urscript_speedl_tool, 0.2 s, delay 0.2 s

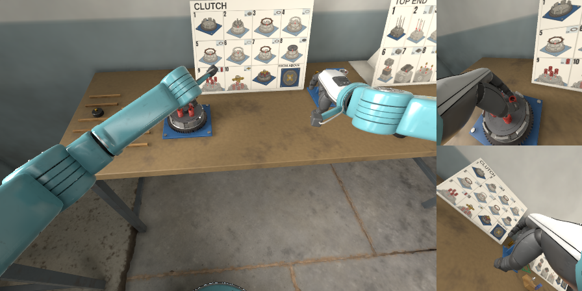R 261 360 438, 2 89 45, -1 -45 89, 39, tips 15 9 125, 15 84 125, 6 43 74. L -89 431 509, 31 88 36, 76 0 -65, 5, tips 16 -33 124, 16 -63 125, 7 -44 63. Base. Camera 1302, 0 79 61, 100 0 0

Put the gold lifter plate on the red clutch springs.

speedl(in_tool([0.000, 0.000, 0.000, 0.00, 0.00, 0.00]), a=5) # right
rq_move(149) # right
set_thumb([0.000, 0.000, 0.000]) # right
set_index([0.000, 0.000, 0.000]) # right
set_middle([0.000, 0.000, 0.000]) # right
speedl(in_tool([-0.016, -0.021, -0.093, -0.02, 0.00, 0.04]), a=5) # left
rq_move(197) # left
set_thumb([-0.003, 0.047, 0.000]) # left
set_index([0.000, -0.037, 0.000]) # left
set_middle([0.000, 0.008, 0.030]) # left
set_base([0.000, 0.000, 0.00])
